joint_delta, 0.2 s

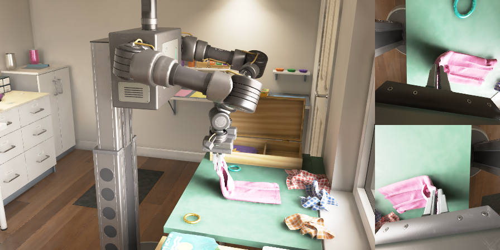R joints 80 9 -113 120 -67 -22 109, 337 -60 134, -2 11 -99, -100 3 2, 5. L joints 80 11 -113 122 -66 -22 106, 335 71 134, -2 -11 -99, 100 -3 -2, 4. Torso joints 807. Base. Camera 527 -1405 742, -22 93 -31, 97 23 1

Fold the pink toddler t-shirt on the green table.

R514518518449509559436499 L514520518450510559435500
